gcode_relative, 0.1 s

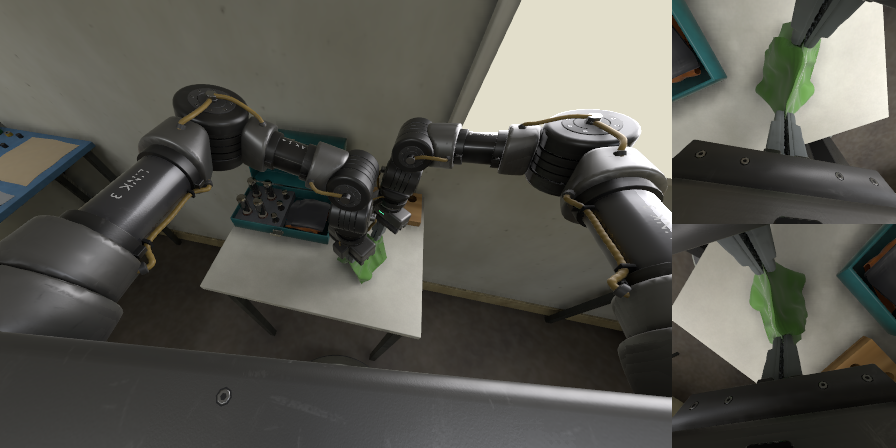R 499 -75 113, -12 13 -98, 68 73 1, 2. L 425 -9 112, 6 -5 -100, -68 -74 -1, 3. Base. Head 5 55. Camera 122 6 693, 57 5 -82, 9 -100 0

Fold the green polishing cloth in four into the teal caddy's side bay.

T1 G91 G1 X1.8 Y1.3 Z9.1 A0.1 B-0.3 C-2.2 S0.0
T2 G91 G1 X4.7 Y3.3 Z8.5 A0.0 B-0.3 C-1.7 S0.0
